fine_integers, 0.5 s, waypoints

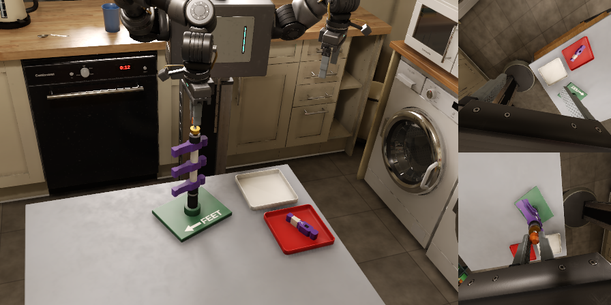R 550 -159 360, 0 0 -100, -99 -12 0, 18. L 401 279 428, 0 0 -100, 78 -63 0, 110. Camera 1638 -355 1050, -78 22 -58, 22 97 7
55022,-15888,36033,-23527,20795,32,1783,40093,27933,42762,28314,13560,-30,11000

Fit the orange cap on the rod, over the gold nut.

55035,-15924,33618,-23528,20784,44,0,40105,27884,42776,28318,13561,-30,11000
